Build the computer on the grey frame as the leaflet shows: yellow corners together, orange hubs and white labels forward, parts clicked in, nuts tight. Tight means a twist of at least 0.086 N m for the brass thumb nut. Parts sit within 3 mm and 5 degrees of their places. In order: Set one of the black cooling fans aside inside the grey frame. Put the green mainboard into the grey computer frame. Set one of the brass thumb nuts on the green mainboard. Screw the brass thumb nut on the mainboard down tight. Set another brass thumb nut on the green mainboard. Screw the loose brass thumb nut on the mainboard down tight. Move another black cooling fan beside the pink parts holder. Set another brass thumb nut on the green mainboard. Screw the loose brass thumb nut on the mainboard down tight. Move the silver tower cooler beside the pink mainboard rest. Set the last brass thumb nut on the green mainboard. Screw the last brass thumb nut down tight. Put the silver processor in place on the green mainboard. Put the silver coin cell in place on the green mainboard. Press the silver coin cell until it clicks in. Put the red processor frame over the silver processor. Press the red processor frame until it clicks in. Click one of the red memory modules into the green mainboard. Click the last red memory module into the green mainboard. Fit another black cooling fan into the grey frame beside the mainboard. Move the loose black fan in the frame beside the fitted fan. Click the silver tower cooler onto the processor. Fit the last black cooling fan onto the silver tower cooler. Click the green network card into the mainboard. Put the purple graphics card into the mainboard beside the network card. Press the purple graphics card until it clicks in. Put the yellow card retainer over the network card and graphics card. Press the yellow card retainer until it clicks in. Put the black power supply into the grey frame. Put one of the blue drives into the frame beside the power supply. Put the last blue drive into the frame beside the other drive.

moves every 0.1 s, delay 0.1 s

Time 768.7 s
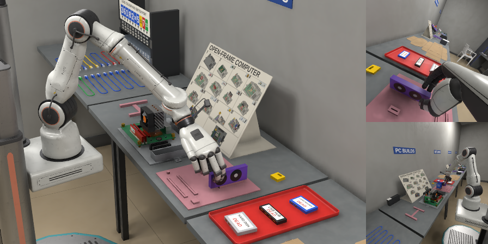C525 R524755689525597506544494411030t521541677i533592678m509592678r486557594l470556585e408636736

Rt500505500i500496500m500496500
Rt500504500i500496500m500496500
Rt500504500i500496500m500496500
Rt500504500i500496500m500495500
Rt500504500i500496500m500495500
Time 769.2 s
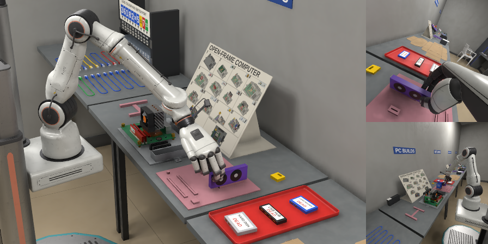C525 R524755689525597506544494411017t521547677i533586678m509585678r486557594l470556585e408636736

Rt500499500i500495500m500501500
Rt501509497i499497499m500497498r500500499l501500499
Rt502526491i498490496m499489495r500500496l501500496
Rt504541483i497483493m499482492
Rt505542481i497480492m499480490r500500496l501500496
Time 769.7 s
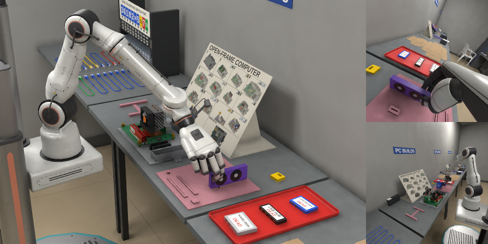C525 R524755689525597506544494411012t521550676i533583678m509583677r486557591l470556582e408636736

Rt505542481i496479492m499480490r500500496l501501496
Rr500500496
Rr500501496l500501497
Ri497479491r500501496l500501497
hold
